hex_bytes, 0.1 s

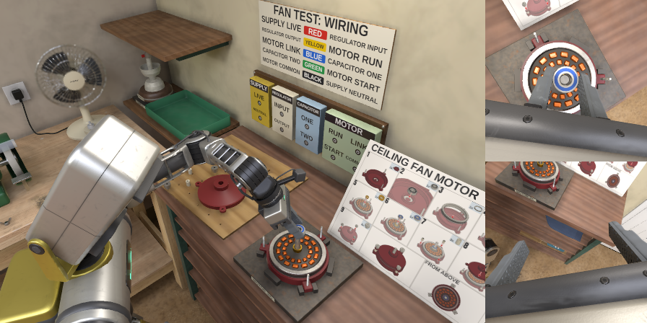R -60 569 248, 53 59 61, 85 -42 -33, 110. L 92 684 621, 52 86 -3, -5 0 -100, 33. Base. Camera 831, -4 60 80, 100 7 0

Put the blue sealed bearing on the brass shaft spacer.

8008008008008008000007C2802867800800800C03800800800
